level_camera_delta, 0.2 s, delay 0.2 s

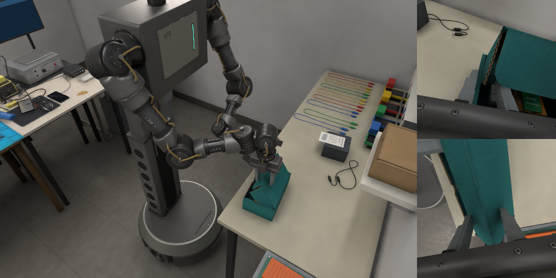R 199 842 678, 6 99 -9, 87 -10 -48, 47. L 252 899 808, 79 43 -43, -46 -3 -89, 30. Base. Camera 997, -2 68 74, 100 2 0

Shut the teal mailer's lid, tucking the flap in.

R496509504495500491499 L469473545498511505500 B500500500
